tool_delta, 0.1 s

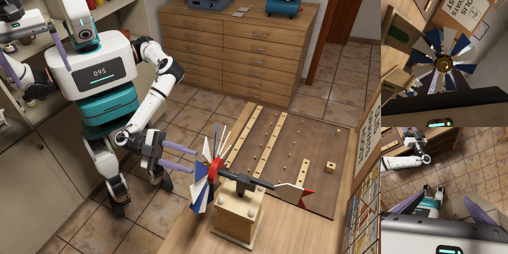R -461 372 647, 0 100 0, -86 0 -51, 128. L -45 620 492, 89 -4 -45, 27 -75 60, 46. Base. Camera 888, -5 69 72, 100 8 0

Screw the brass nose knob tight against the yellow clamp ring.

R500500500 L500501470500500500500 B500500500
